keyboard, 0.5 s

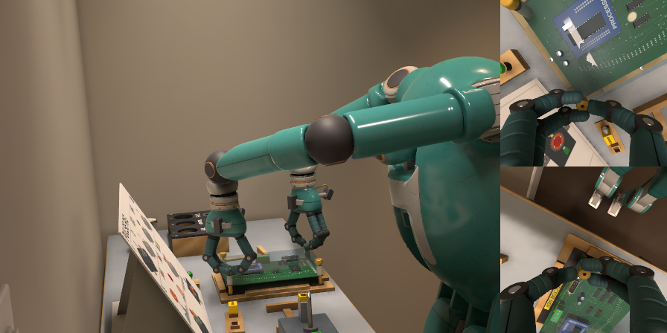R 97 542 1829, 1 100 0, 63 -1 -78, 8, tips 0 -16 129, 12 5 129, -12 12 131. L -80 544 1676, 0 100 0, 90 0 -44, 0, tips 0 12 129, 12 -9 131, -12 0 128. Base. Camera 600, -1 18 98, 100 7 0

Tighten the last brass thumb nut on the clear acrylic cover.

R> q51 z12 thumb 0 0 1 index 0 11 2 middle 0 4 0
